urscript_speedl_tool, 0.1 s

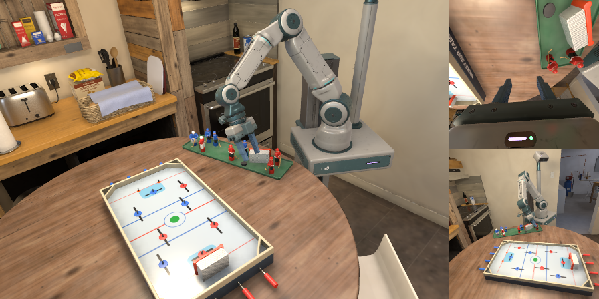R 46 592 921, 31 90 -30, 69 1 73, 53. Base. Camera 1677, -4 52 85, 100 8 0

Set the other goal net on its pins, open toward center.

speedl(in_tool([0.074, 0.250, -0.021, -0.46, 0.02, -1.01]), a=5)
rq_move(132)
set_base([0.000, 0.000, 0.00])
